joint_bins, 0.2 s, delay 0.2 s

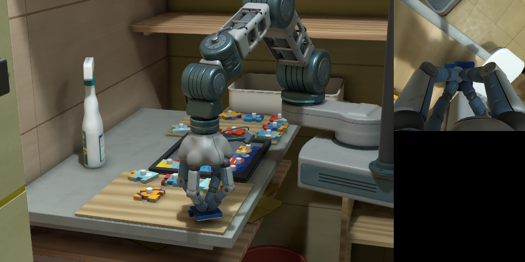R joints -2 -88 39 82 0 58 -6, 232 462 53, 0 0 -100, -9 100 0, 10, tips 0 -15 154, 14 0 154, 0 14 154, -14 0 154. Torso joints 550. Base. Camera -466 1528 614, 53 -79 -30, -83 -55 -2

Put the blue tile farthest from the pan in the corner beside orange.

150 115 109 154 125 121 105 0 128 128 128 128 128 128 128 128 128 128 128 128 128 128 128 128
